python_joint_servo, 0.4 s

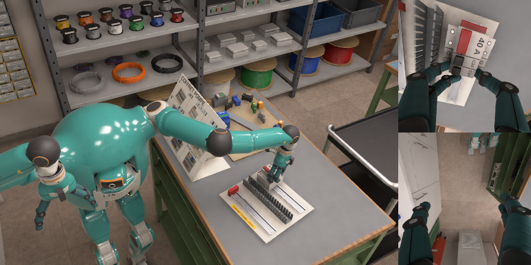R joints 140 78 -73 99 128 -116 -28, 378 -225 384, 0 0 -100, 0 100 0, 126, tips 0 -75 146, 12 74 147, -12 74 147. L joints 121 32 120 82 72 78 21, 427 577 73, -1 -2 -100, -26 97 -2, 29, tips 0 24 144, 12 -31 147, -12 -13 143. Torso joints 439. Base. Camera 1054 -276 1215, -60 43 -67, 56 83 2
right.servo_j([2.445, 1.356, -1.281, 1.723, 2.241, -2.020, -0.489])
right.gripper.move(0.126)
right.move_thumb(0.000, -0.075, 0.146)
right.move_index(0.012, 0.074, 0.147)
right.move_middle(-0.012, 0.074, 0.147)
left.servo_j([2.105, 0.563, 2.086, 1.438, 1.259, 1.358, 0.365])
left.gripper.move(0.029)
left.move_thumb(0.000, 0.024, 0.144)
left.move_index(0.012, -0.031, 0.147)
left.move_middle(-0.012, -0.013, 0.143)
torso.move(0.439)
base.move(0.000, 0.000, 0.000)

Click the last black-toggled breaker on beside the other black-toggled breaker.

right.servo_j([2.446, 1.358, -1.280, 1.723, 2.242, -2.021, -0.489])
left.servo_j([2.111, 0.562, 2.081, 1.439, 1.256, 1.366, 0.367])
left.gripper.move(0.014)
left.move_thumb(0.000, 0.013, 0.142)
left.move_index(0.012, -0.017, 0.145)
